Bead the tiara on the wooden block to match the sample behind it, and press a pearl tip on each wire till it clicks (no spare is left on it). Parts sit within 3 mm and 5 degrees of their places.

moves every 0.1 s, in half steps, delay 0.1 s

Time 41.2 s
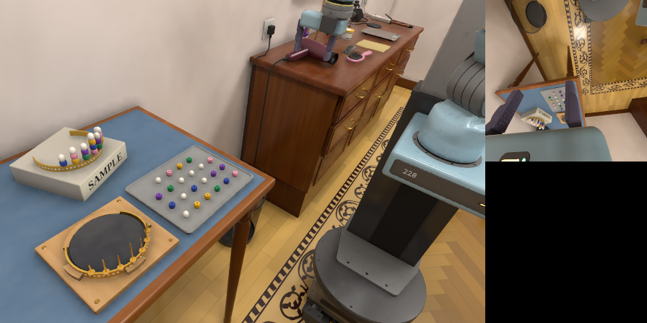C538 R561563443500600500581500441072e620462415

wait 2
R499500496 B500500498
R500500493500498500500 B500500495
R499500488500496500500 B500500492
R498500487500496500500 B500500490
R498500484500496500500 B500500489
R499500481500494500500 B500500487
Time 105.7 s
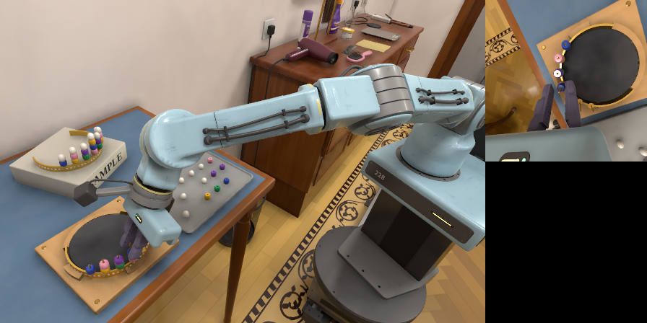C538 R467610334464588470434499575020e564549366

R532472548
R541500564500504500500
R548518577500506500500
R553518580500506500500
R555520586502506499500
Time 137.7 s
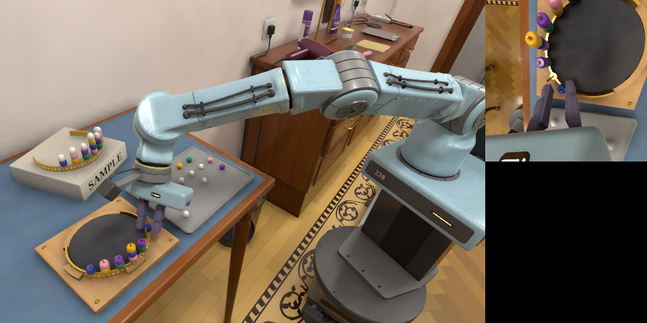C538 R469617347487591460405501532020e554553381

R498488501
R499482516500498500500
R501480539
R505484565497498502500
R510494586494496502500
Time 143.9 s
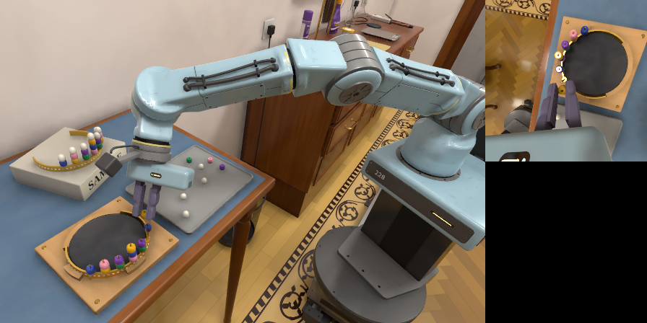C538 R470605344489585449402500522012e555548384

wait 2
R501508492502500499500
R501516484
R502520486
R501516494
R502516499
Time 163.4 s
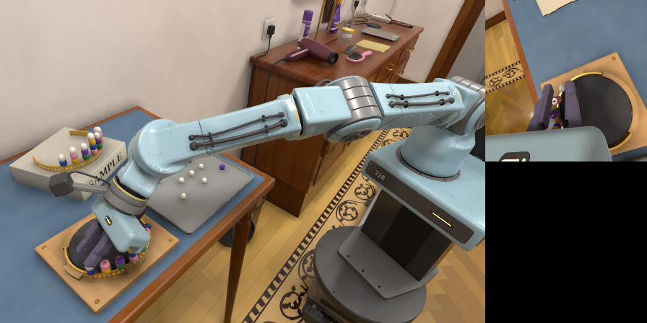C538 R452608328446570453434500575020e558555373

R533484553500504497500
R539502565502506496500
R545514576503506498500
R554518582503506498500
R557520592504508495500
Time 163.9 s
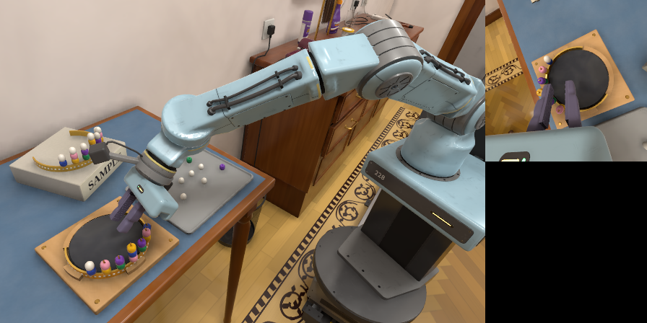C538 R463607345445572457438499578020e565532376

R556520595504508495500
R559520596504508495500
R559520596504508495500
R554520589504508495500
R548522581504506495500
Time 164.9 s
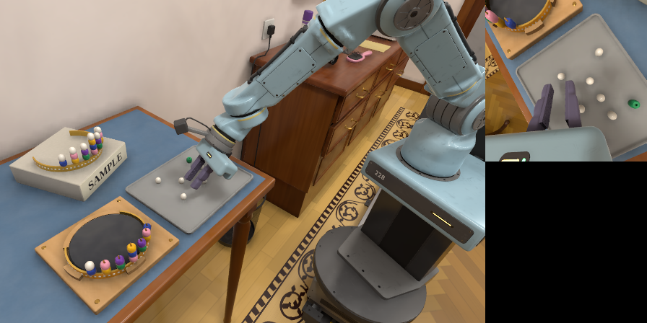C538 R485617381446577465446500584020e568518389

hold
hold
hold
R493512493500502500500
R486522488
R484528484
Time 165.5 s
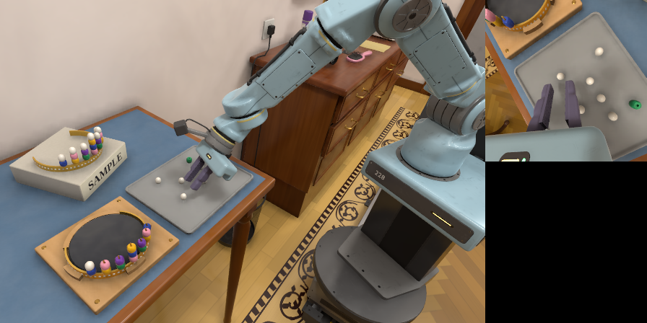C538 R484618380446577466447500585020e567520388

R485524486
R487520489
R493512493
R496506498
hold
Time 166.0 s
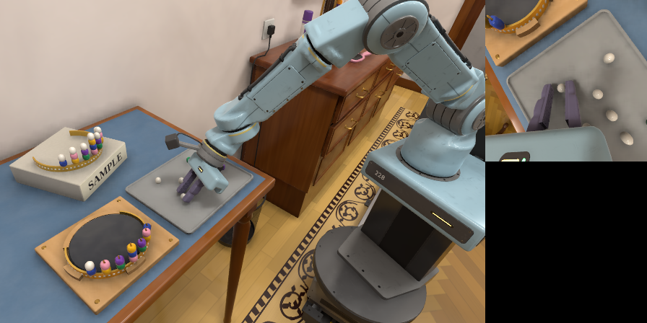C538 R481623377446577466447500585020e564524387

hold
R500498500500500500487
hold
R500500500
hold
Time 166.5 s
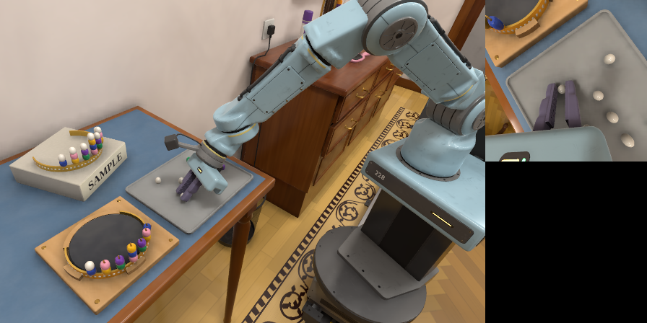C538 R481623377446577466447500585012e564524387

hold
hold
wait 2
R498484497
R493470487
R480462455
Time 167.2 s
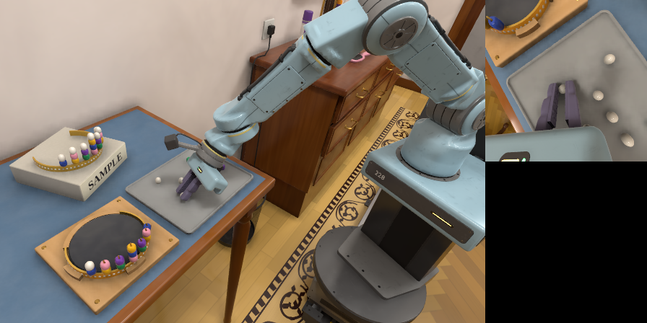C538 R481621377445577466447500585012e565523387

R467462423
R459462409
R458462407
R458464407
R457462405
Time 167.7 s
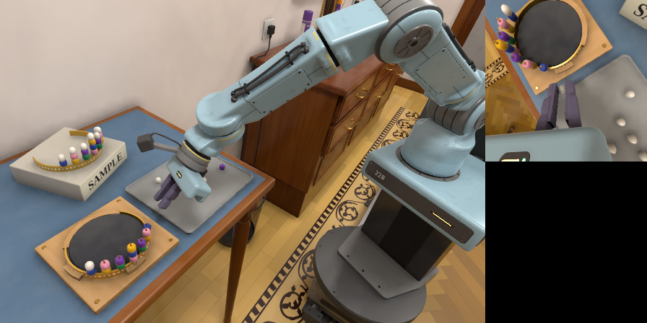C538 R471611356446577466446500584012e567528376

R457462405
R459464409
R463478418
R469494433
R482508461
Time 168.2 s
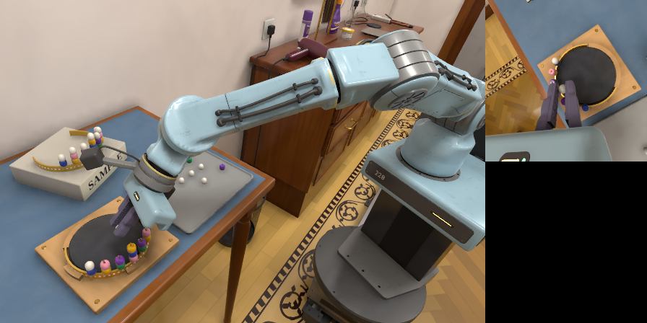C538 R460603332446577466446499584012e565546366

R494514485
hold
R500504503
hold
hold
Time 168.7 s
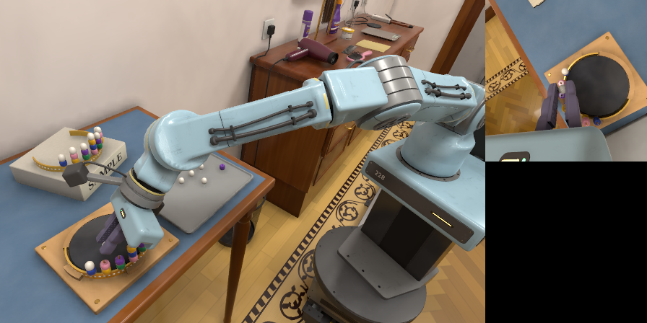C538 R459605329446577466447500585012e564549366

hold
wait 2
R495506489
R492510481
R494516485
R497514492
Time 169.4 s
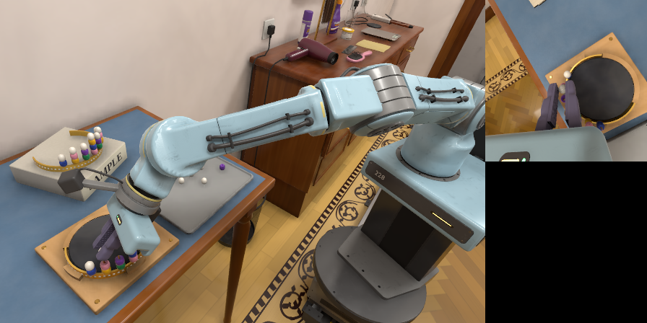C538 R458607326446577466447500585012e563553366

R498514497
R499514498
R501518502
R501526502
R500530500500500497500
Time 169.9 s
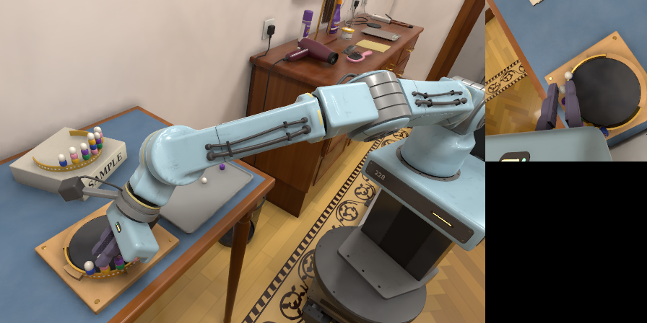C538 R457610326445576465447500585012e562555366

R500534500
hold
hold
R501518502
R501510502
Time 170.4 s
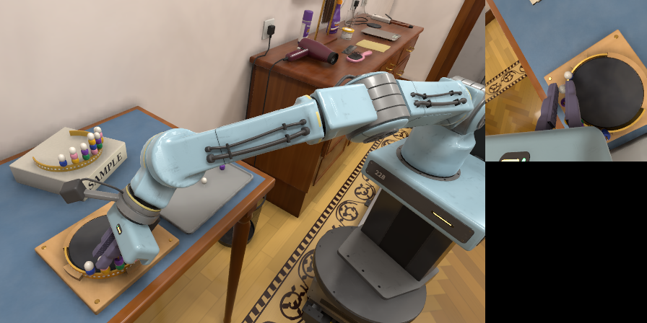C538 R457610326445576465447501585012e562556366

R500504500
R500502500502500499510
R500502500502500499508
hold
hold
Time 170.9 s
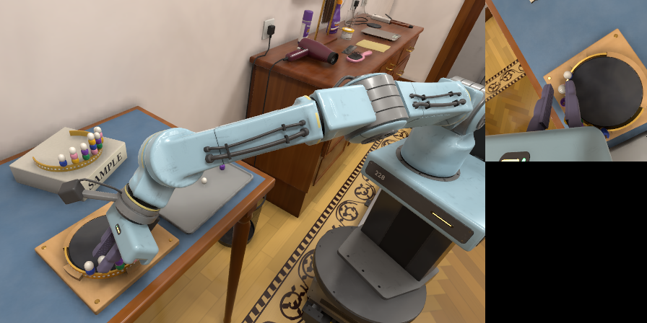C538 R457611326446577466447500585020e562556366

hold
R498498501
R498496504
R500486507
R502476516
R508484549500504497500
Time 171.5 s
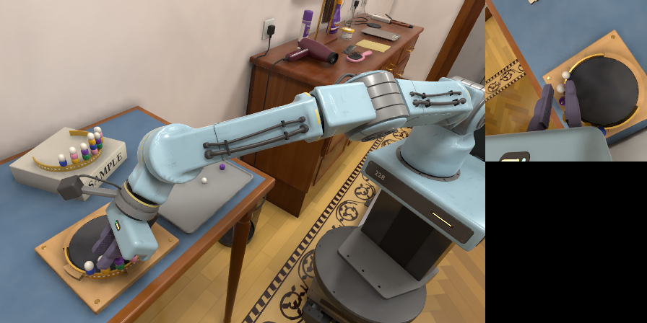C538 R457608328446577466447500585020e562554367

R515502583502506496500
R518510600504506495500
R519510605504506495500
R517510603504508495500
R520512604503508493500
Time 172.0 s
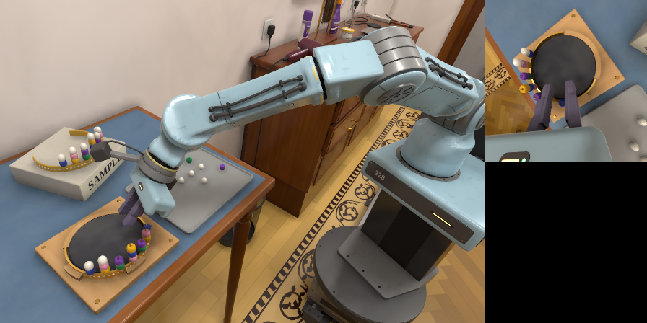C538 R462609353447580471452500588020e564538373

R520512604504508492500
R519510605503508493500
R519510605504508495500
R517512603504506495500
R516512587503506493500
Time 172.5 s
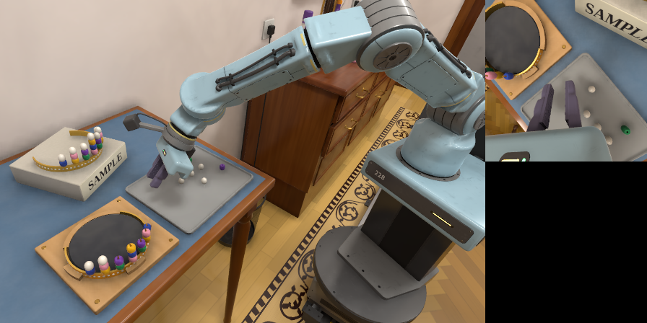C538 R467613381450584477458500591020e563529384

R513514569501506494500
R508516541
R503516518
R500510503
hold
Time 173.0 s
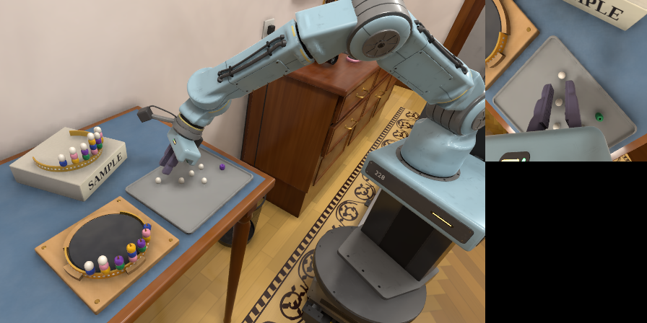C538 R469616392452585479460501592020e561528389

hold
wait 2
R492512496502500499500
R485524493
R483530490
R484526492
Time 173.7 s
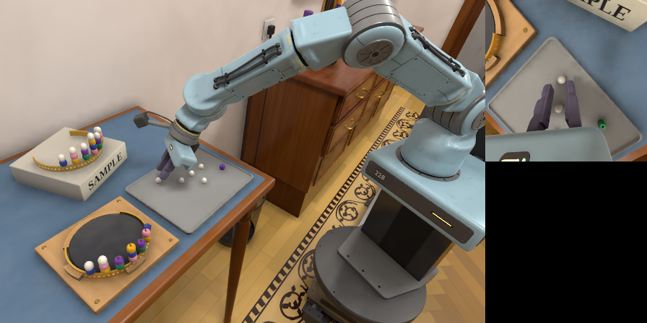C538 R467620390452585479460500592020e559533388

R488522494
R492514496
hold
R499502498
R500500500501500502487
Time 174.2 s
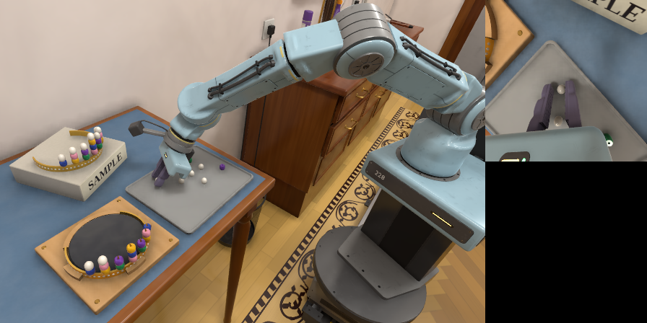C538 R465624389452585479460500592020e557536388

hold
hold
hold
hold
hold
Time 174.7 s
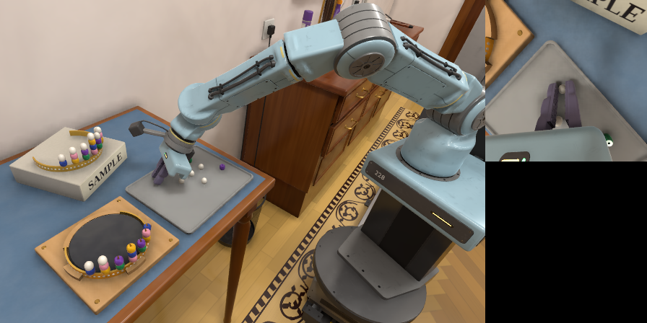C538 R465623389451585480460499592012e558536387

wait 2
R500486497
R500474490
R501468460
R500472428
R499472410
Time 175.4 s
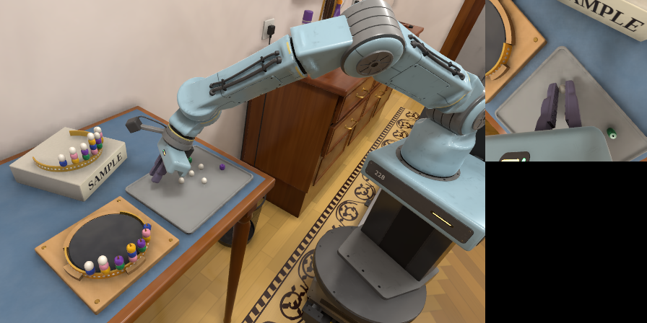C538 R465617381452585479460500592012e561534382

R498472408
R499472402
R500472404
R500472404
R500472404
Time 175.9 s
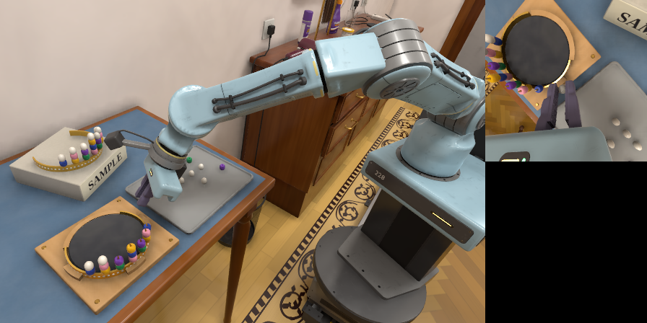C538 R464610355452585480460499592012e566539369

R499472402
R500474407
R499480420
R500488438
R499500464
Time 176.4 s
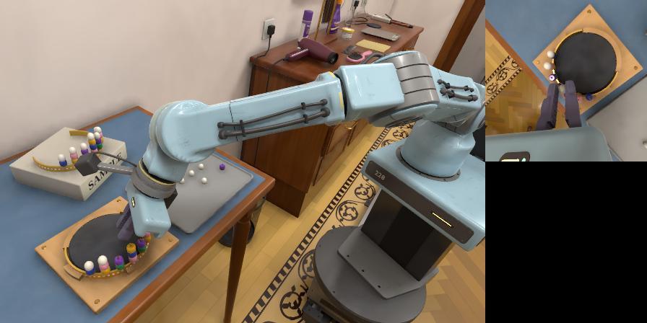C538 R464604332452585480461499592012e568547362

R499510486
hold
R500504500
hold
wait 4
R495504494
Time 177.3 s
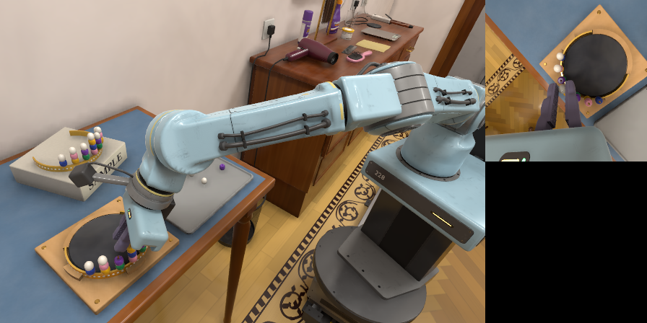C538 R464605331451585480460499592012e567549362

R491510487
R489516488
R493514493498500501500
R498512497
R500512497
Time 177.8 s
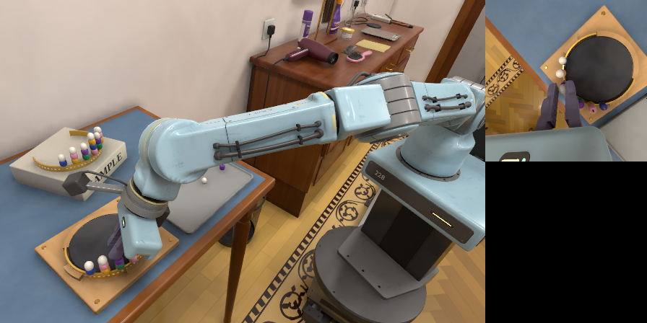C538 R462608328451585479461500592012e565554363

R502514499
R500516500
R500520500
R500528500
R500532500
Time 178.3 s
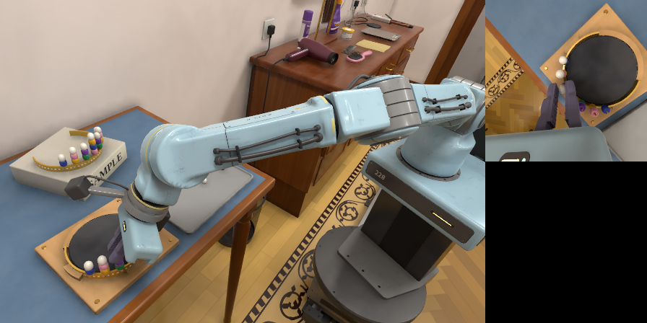C538 R462610328450584479460500592012e565555362

R500534500
hold
R501528502502500496500
hold
hold
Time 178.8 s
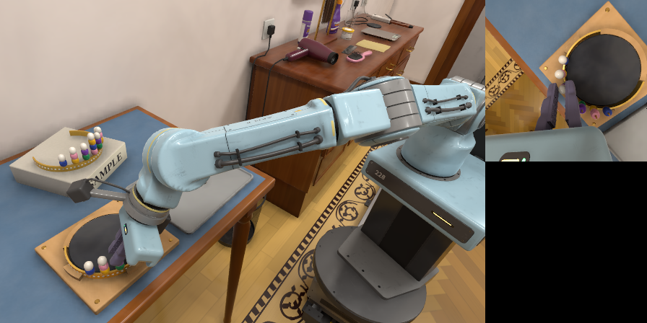C538 R463611328450584478460501592012e565555362

R500518503
R501510502
R500504500
R500502500502500499510
R500500500502500499508
hold
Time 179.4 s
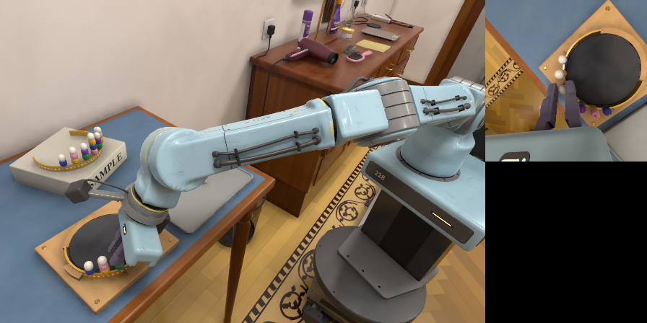C538 R462611328451585479461500592021e565556362

hold
hold
R500500503
R498498504
R499482506
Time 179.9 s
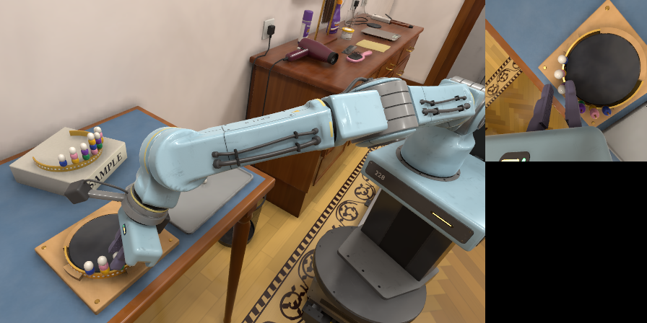C538 R462611329452585479460500592020e565556363

R501468509
R510468537500496500500
R519480568500494497500
R527494589500492497500
R530512597500490497500
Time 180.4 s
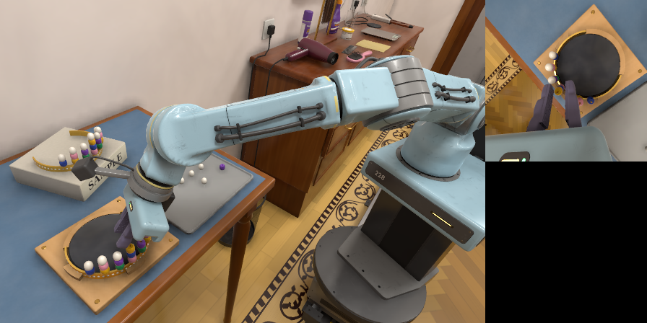C538 R465605339453585478458500591020e568541364

R530522604502490496500
R529522605502490496500
R530524604502490496500
R530522604502490496500
R530522604502490496500
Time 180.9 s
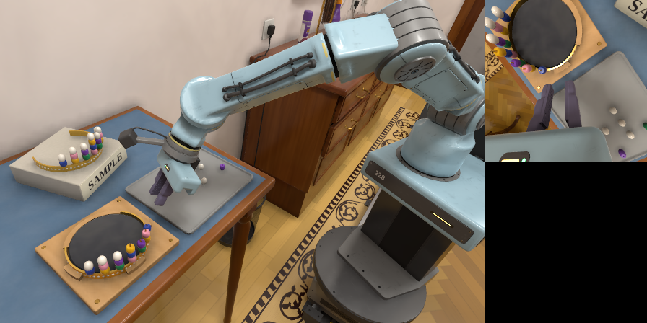C538 R474610367457587475449500586020e567527377

R528522601502490496500
R525520590502492499500
R522516578502494499500
R516510553502496499500
R508506529500496497500
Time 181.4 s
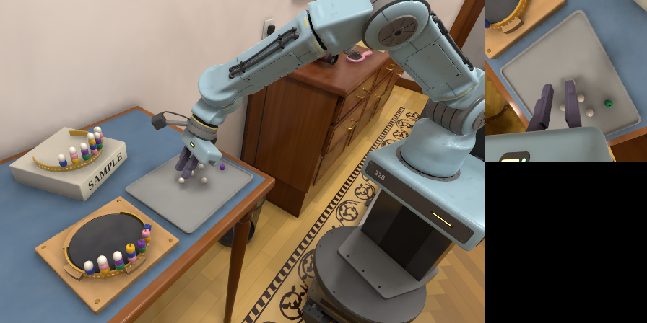C538 R480615391461588473443500582020e565522390

R503502510
R501502504
hold
hold
hold
R494514495501500502500
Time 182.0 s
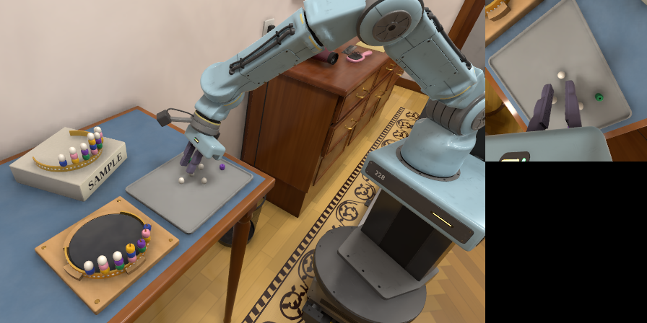C538 R481616393462588473442501581020e564522391

R489526491
R487532489
R489528491500502500500
R491522491
R495516494
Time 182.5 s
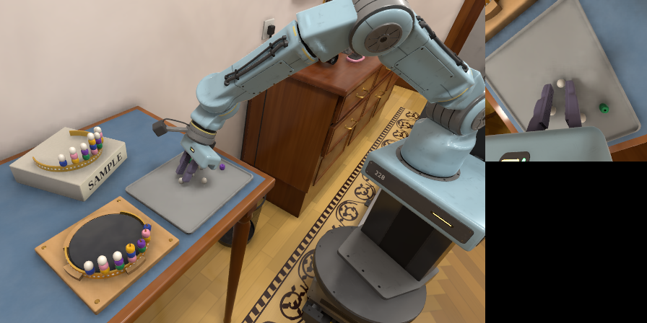C538 R478622391462588473443500582020e561528389

R498506497
hold
R500500500
R500500500500500500487
hold
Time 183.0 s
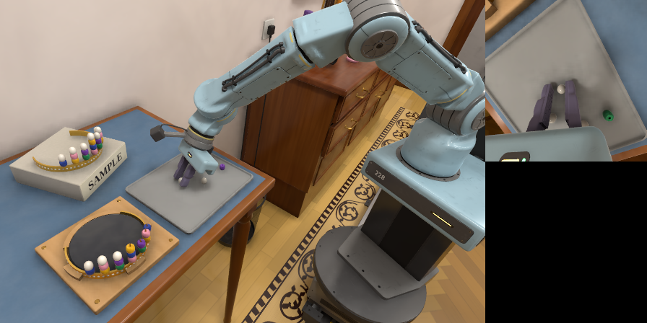C538 R478624390461588473443500582020e561529389

R500500500
hold
hold
hold
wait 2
R499486498
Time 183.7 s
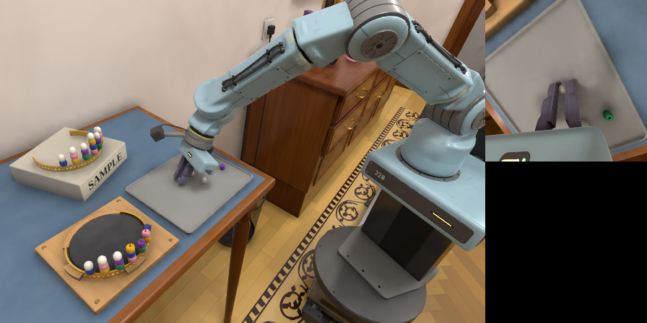C538 R478624390461588473443500582012e561529389

R499472491
R495466462
R487466431
R483466414
R482466410
